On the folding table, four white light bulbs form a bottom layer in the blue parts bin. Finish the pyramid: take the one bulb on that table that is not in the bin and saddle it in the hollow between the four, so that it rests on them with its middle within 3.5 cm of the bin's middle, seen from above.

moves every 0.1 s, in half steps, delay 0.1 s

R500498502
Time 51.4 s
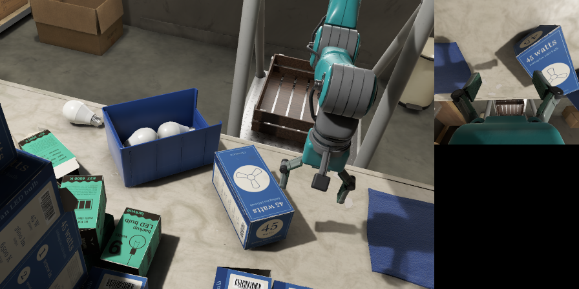C542 R555646381500600500404500527096

R491492509496498502500
R474482517489494505500
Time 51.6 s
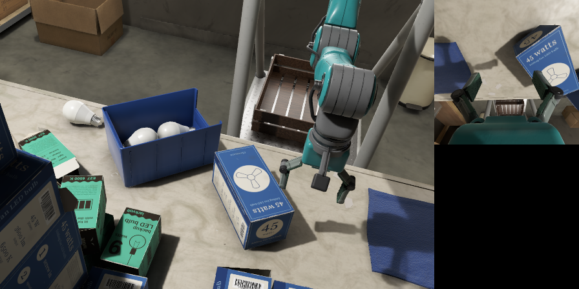C542 R555646381500600500404500526096

R451476529483488508500
R431470541481482512500
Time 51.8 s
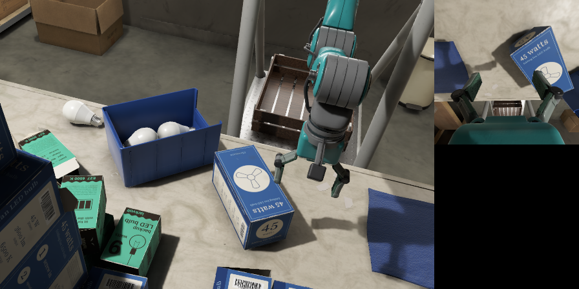C542 R551643383498600495403499523096

R420468550482478514500
R416470551486476515500
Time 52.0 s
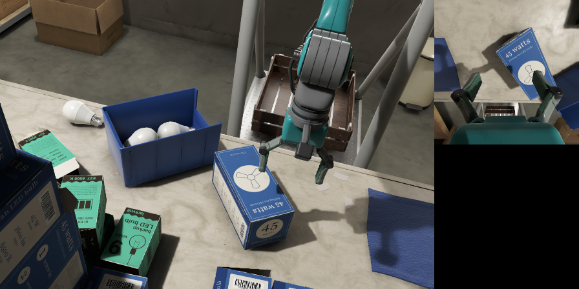C542 R543640388494599486401496516096

R414476553492476515500
R413480555496474518500
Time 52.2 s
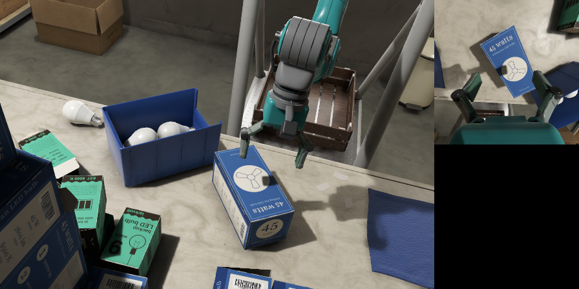C542 R533637393490598481401491506096

R413484555502472516500
R413490555506472515500
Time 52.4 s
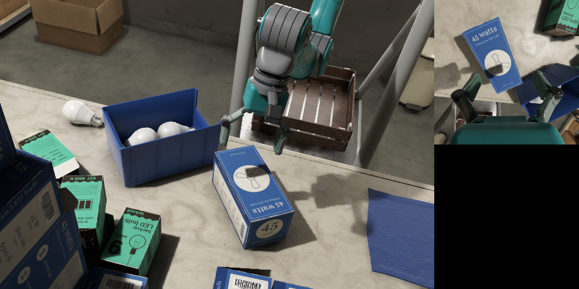C542 R526636398486597479401486499096

R413492555508470515500
R413496555511470513500
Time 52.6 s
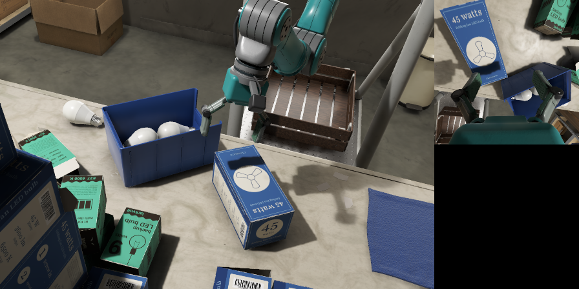C542 R513635406483596480403479484096

R413498555513470511500
R413498555513468511500
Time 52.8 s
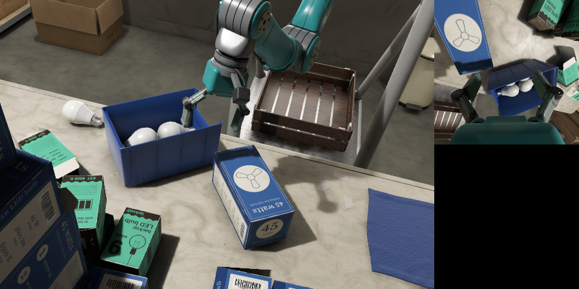C542 R503635411481596481407476472096

R413496555513468509500
R415496555515468508500
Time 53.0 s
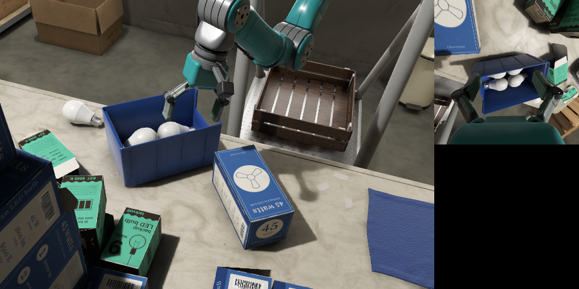C542 R494635417479596484413474459096

R415498555515468508500
R415498555515470506500
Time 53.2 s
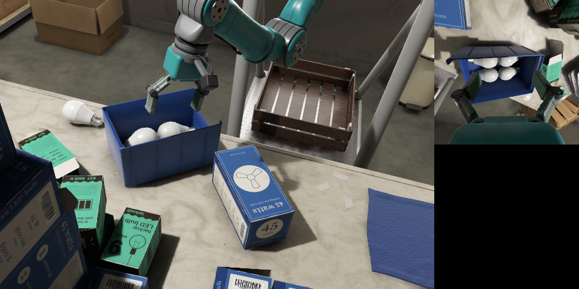C542 R484635423479597487419475447096

R415498555518470502500
R417502555518468500500
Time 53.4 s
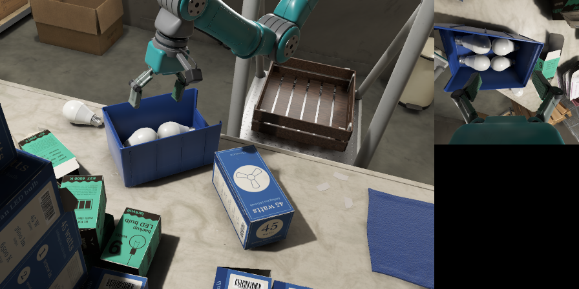C542 R474635429479597490427478436096

R417508555518468500500
R417514555516470498500
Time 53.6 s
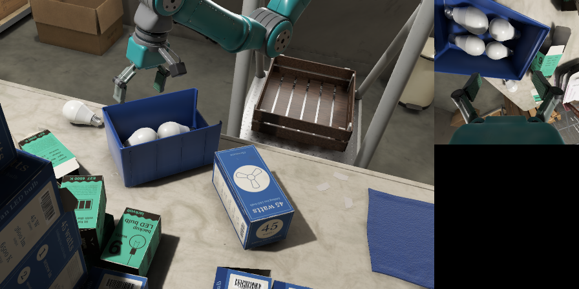C542 R467635434480598493433482428096

R418520553514472498500
R420528554512472497500
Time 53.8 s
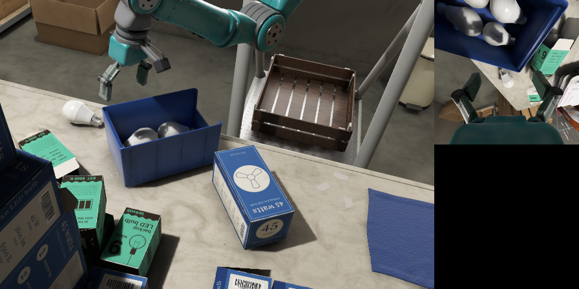C542 R455638442483598498444489418096

R422534552510472497500
R424540550508474499500
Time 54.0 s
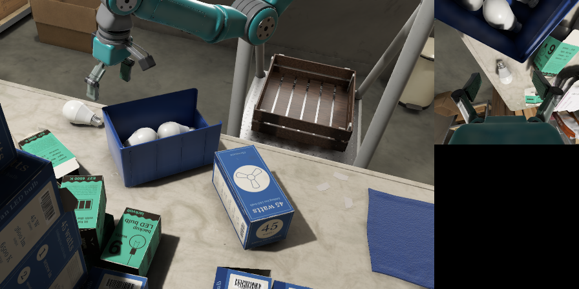C542 R446642447484599501454494412096

R428546546508476501500
R431552545506478503500
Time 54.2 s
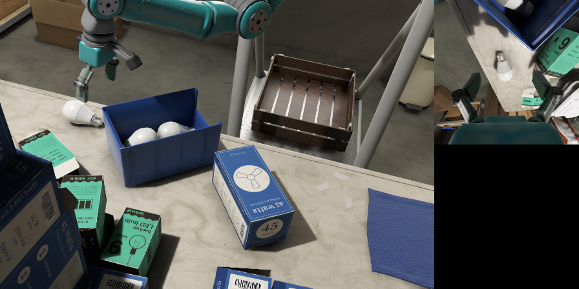C542 R439645451485599503461496408096

R441548538504482502500
R457538529502488504500
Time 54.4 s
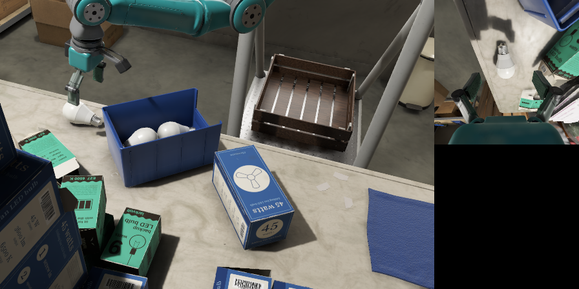C542 R429653458485599504471499404096

R474522517502492504500
R491508505
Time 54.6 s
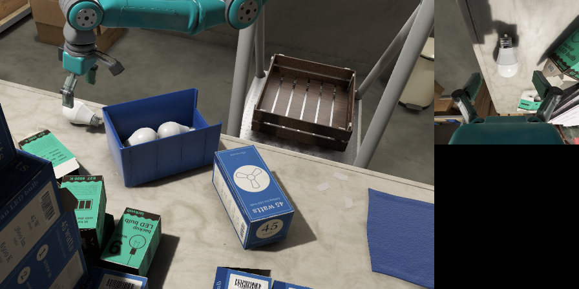C542 R425657460484599504475500403096

hold
hold
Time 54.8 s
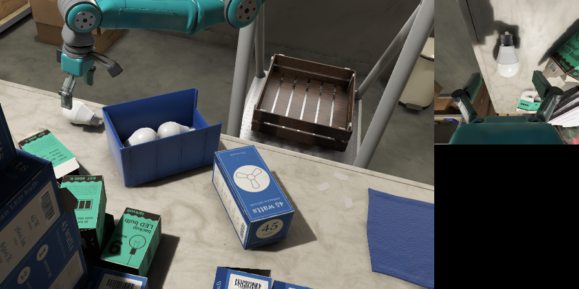C542 R424658461483599504476500403096

hold
hold
R504496502
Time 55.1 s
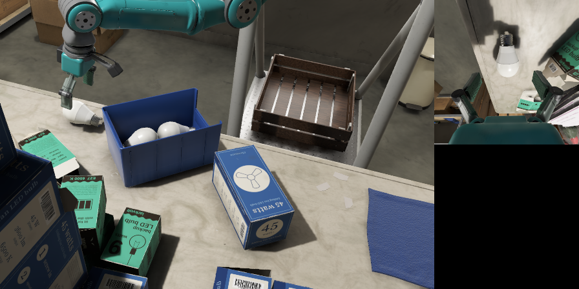C542 R424658460483598504475500403096

R504494500
R504494500
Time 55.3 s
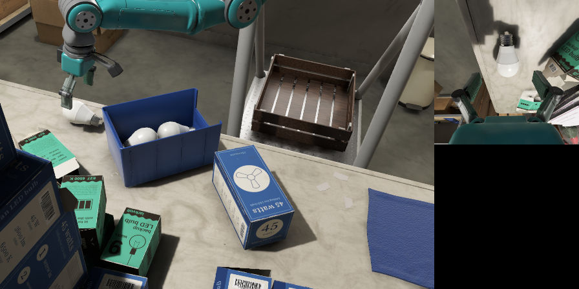C542 R424658461483598504475500403096

hold
hold
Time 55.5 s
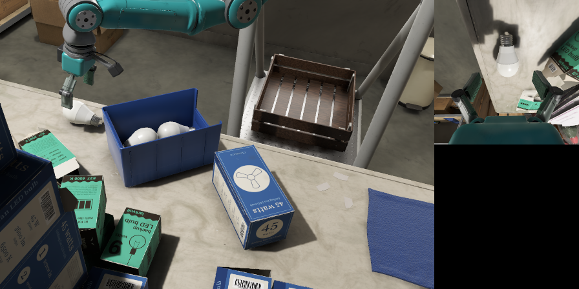C542 R425657460483598504475500403096

hold
R498518502
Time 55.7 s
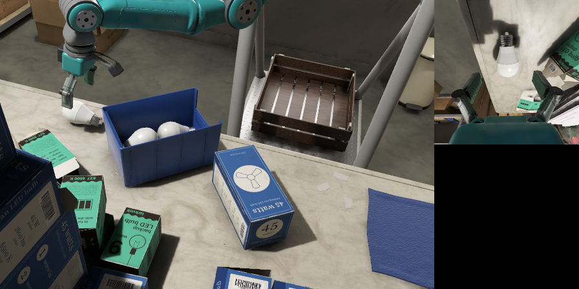C542 R425657460483598504475500403096

R494540501500502500500
R492548501
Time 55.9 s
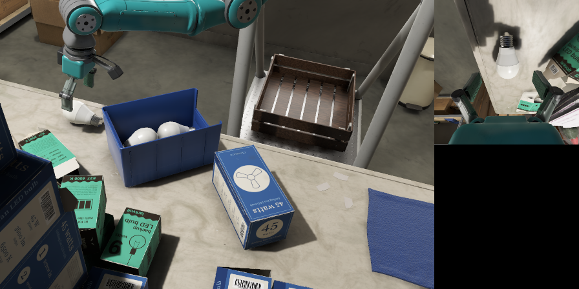C542 R424661460483598505475500403096

R492546501
R494538503
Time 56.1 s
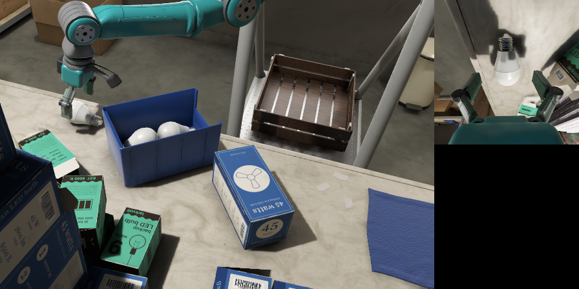C542 R423666460483599505474500403096

R496526504
R500512502
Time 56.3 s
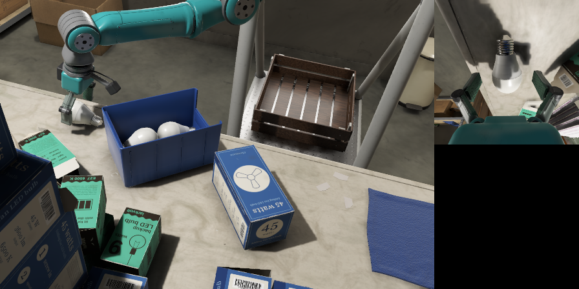C542 R422671461483599505474500403096

hold
hold
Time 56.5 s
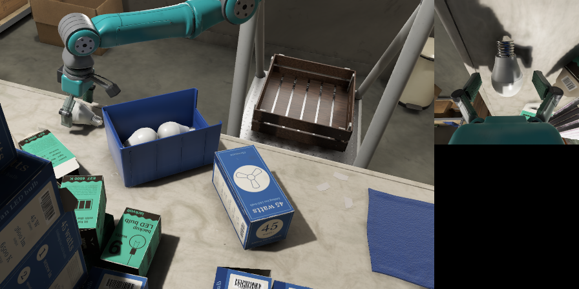C542 R422672461483598505474500403096

R502496500500500500460
R502496500500500500460
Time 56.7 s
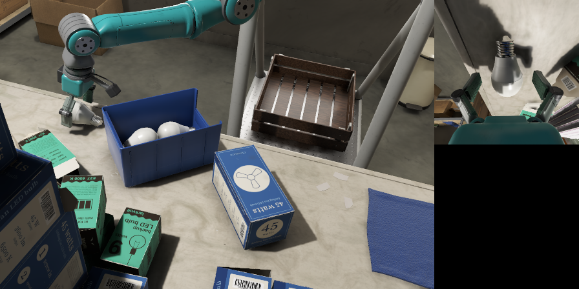C542 R422672461483598505474500403096

R500496502498500500460
hold
